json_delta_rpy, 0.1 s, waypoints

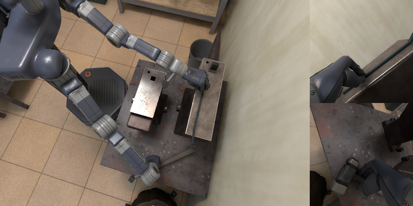R 441 -623 543, 24 -35 -91, -17 90 -39, 22, tips 15 28 124, 22 63 125, 4 66 125, -12 68 122, -27 61 109. L 702 -283 848, 48 -26 -84, -74 40 -54, 0, tips 14 -42 124, 21 -50 125, 4 -53 125, -13 -48 122, -28 -49 109. Camera 447 -604 1646, 3 32 -95, 100 -8 0

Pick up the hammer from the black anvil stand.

{"right": {"position": {"x": -7.0, "y": 12.6, "z": 0.0}, "rotation": {"roll": 2.0, "pitch": 1.7, "yaw": -11.5}, "grip": 0.08, "thumb": {"thumb_x": 2.7, "thumb_y": 25.8, "thumb_z": -9.0}, "index": {"index_x": -1.0, "index_y": -9.6, "index_z": -3.4}, "middle": {"middle_x": 0.2, "middle_y": -8.5, "middle_z": -2.9}, "ring": {"ring_x": 0.1, "ring_y": -4.6, "ring_z": -1.9}, "little": {"little_x": 0.1, "little_y": 0.0, "little_z": 0.0}}, "left": {"position": {"x": 0.4, "y": 1.2, "z": -11.9}, "rotation": {"roll": 0.2, "pitch": 1.2, "yaw": 0.3}, "thumb": {"thumb_x": 1.7, "thumb_y": -7.8, "thumb_z": -2.6}, "index": {"index_x": -0.9, "index_y": 2.6, "index_z": -1.7}, "middle": {"middle_x": 0.1, "middle_y": 2.2, "middle_z": -0.5}, "ring": {"ring_x": 0.0, "ring_y": 2.4, "ring_z": -0.7}, "little": {"little_x": 0.1, "little_y": 0.0, "little_z": 0.0}}}
